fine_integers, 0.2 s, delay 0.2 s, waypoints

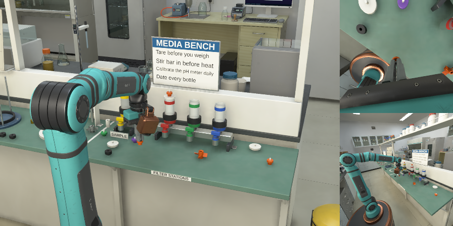R 539 32 94, 0 0 -100, 79 -61 0, 4. Camera -781 -561 796, 87 31 -38, 33 -94 -1
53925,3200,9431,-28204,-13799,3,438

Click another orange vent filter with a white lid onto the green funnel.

57617,10836,13431,-27008,-16045,39,0
